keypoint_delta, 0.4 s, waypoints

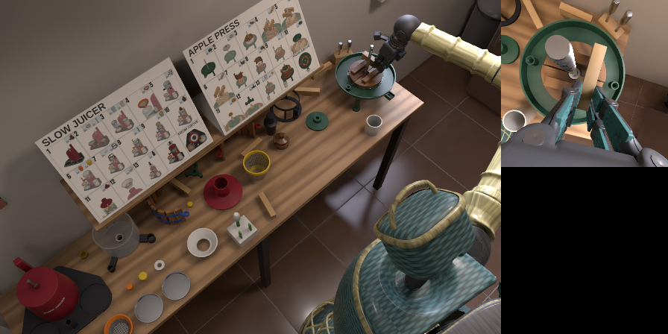R 433 1385 1239, -16 97 19, 76 0 65, 19. Base. Camera 2323, -5 87 50, 100 5 0

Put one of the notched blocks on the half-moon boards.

R498506501509499508490499492 B499500500
